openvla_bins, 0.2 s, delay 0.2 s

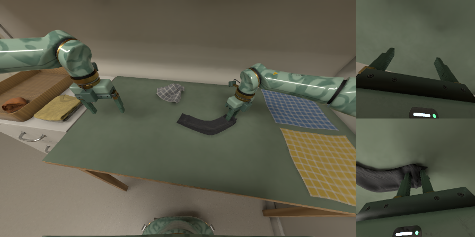R 256 -8 577, -6 67 74, 88 -32 36, 24. L -273 -34 461, 1 65 76, 100 -3 1, 100. Base. Head 0 50. Camera 1253, 0 -64 -77

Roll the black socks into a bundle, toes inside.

127 129 127 128 128 128 26 128 128 128 128 128 128 231 128 128 128 128 128
